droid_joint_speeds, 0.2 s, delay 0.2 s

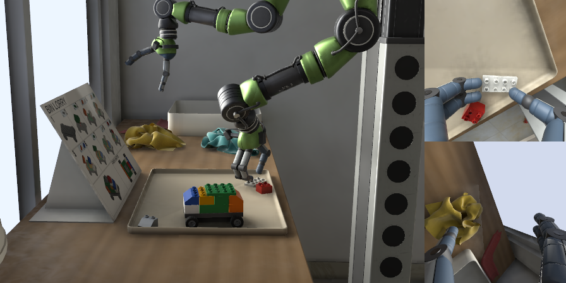R joints 18 17 83 6 -106 -4, 624 -369 253, 58 -5 -81, 78 -25 57, 126, tips 0 -75 146, 12 74 147, -12 74 147. L joints -8 -12 76 38 -92 51, 271 114 25, -7 -8 -99, -61 -78 11, 40, tips 0 29 130, 12 -28 131, -12 -28 131. Torso joints 815. Base. Camera 360 1599 453, 2 -98 -22, -100 -2 1

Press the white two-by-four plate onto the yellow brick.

[0.00, 0.00, 0.00, 0.00, 0.00, 0.00, 0.00, 0.000, 0.000, 0.000, 0.000, 0.000, 0.000, 0.000, 0.000, 0.000, -0.01, 0.01, -0.03, 0.00, 0.02, -0.01, 0.68, 0.000, 0.000, 0.000, 0.000, 0.000, 0.000, 0.000, 0.000, 0.000, 0.000, 0.000, 0.000, 0.00]
